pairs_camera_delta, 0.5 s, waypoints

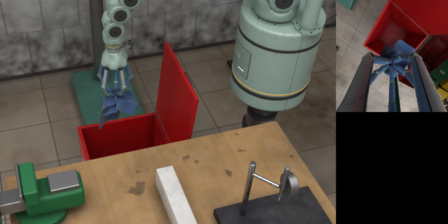R -188 -69 1890, -4 73 68, 0 68 -73, 6, tips 0 -9 191, 10 -3 189, 4 5 188, -7 10 189, -11 -4 188. Camera 2092, 3 -73 -68

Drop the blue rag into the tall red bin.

position x=-2 y=+41 z=+39 rotation rx=-0.1 ry=+0.0 rz=+0.0 grip=+42 thumb thumb_x=+0 thumb_y=+35 thumb_z=-20 index index_x=-42 index_y=+13 index_z=-26 middle middle_x=-24 middle_y=-33 middle_z=-25 ring ring_x=+25 ring_y=-35 ring_z=-26 little little_x=+38 little_y=+12 little_z=-23
